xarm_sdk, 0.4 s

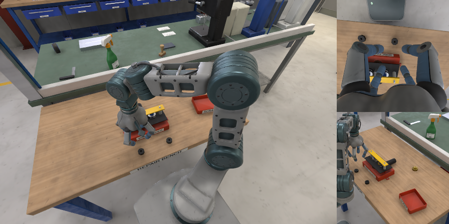R 366 77 150, 0 0 -100, 70 71 0, 69, tips 0 -44 157, 44 0 157, 0 44 157, -44 0 158. Base. Camera 8 126 688, 56 -31 -76, -48 -88 0
arm.set_servo_cartesian([366.0, 76.9, 149.7, 179.9, 0.1, 135.2])
arm.set_gripper_position(367)
arm.move_thumb(0.0, -44.4, 157.0)
arm.move_index(44.0, 0.0, 157.3)
arm.move_middle(0.0, 43.9, 157.2)
arm.move_ring(-43.8, 0.0, 157.5)
base.move(0.0, 0.0, 0.0)

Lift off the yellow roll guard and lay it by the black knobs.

arm.set_servo_cartesian([419.2, 42.0, 157.8, 179.9, 0.0, 132.3])
arm.set_gripper_position(368)
arm.move_thumb(0.0, -44.4, 156.9)
arm.move_index(44.2, 0.0, 157.2)
arm.move_middle(0.0, 44.0, 157.1)
base.move(0.1, 0.0, 0.0)
